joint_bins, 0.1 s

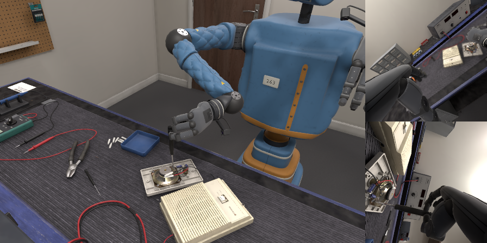R joints 105 21 -117 101 10 -98 51, 654 -188 138, 52 -80 -30, 85 42 33, 0, tips 17 34 107, 25 55 109, 6 45 64, -14 43 56. L joints 115 51 -67 125 85 -103 71, 439 202 280, 0 0 -100, -100 0 0, 96, tips 17 13 122, 29 -106 123, 6 -107 125, -18 -107 121. Torso joints 328. Camera 1105 159 548, -69 -46 -55, -55 83 0

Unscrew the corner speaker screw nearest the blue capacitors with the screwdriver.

130 135 124 136 118 139 129 0 128 128 128 128 128 128 128 128 128 128 128 128 128 128 128 128 128 128 128 255 128 128 128 128 128 128 128 128 128 128 128 128 128
